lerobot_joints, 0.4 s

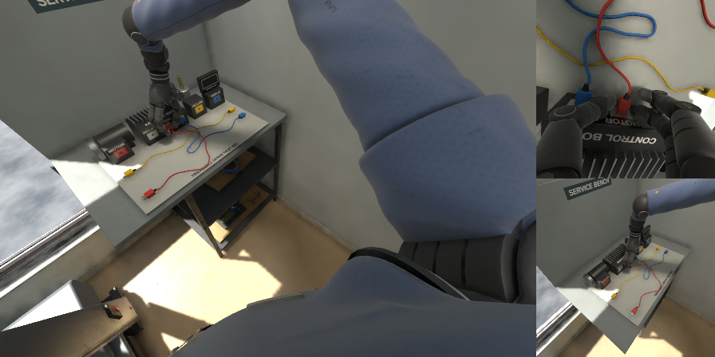R joints 109 7 -126 72 -53 37 29, 901 74 65, -9 19 -98, -66 72 20, 32, tips 0 -27 176, 15 28 178, -15 27 178. Torso joints 589. Base. Camera 125 -31 597, 57 -23 -79, -38 -92 0
{"j1.pos": 109.3, "j2.pos": 6.5, "j3.pos": -125.9, "j4.pos": 72.0, "j5.pos": -53.5, "j6.pos": 36.9, "j7.pos": 29.0, "grip.pos": 21, "thumb_x.pos": 0.0, "thumb_y.pos": -27.0, "thumb_z.pos": 176.3, "index_x.pos": 15.2, "index_y.pos": 28.3, "index_z.pos": 178.3, "middle_x.pos": -15.2, "middle_y.pos": 27.1, "middle_z.pos": 177.9, "t1.pos": 588.8, "forward.pos": 0.0, "left.pos": 0.0, "turn_left.pos": 0.0}

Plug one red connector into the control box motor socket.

{"j1.pos": 109.7, "j2.pos": 6.2, "j3.pos": -126.3, "j4.pos": 70.9, "j5.pos": -53.8, "j6.pos": 38.7, "j7.pos": 27.4, "grip.pos": 25, "thumb_x.pos": 0.0, "thumb_y.pos": -34.8, "thumb_z.pos": 177.0, "index_x.pos": 15.2, "index_y.pos": 27.0, "index_z.pos": 178.2, "middle_x.pos": -15.2, "middle_y.pos": 26.1, "middle_z.pos": 178.0, "t1.pos": 588.9, "forward.pos": 0.1, "left.pos": 0.0, "turn_left.pos": 0.0}
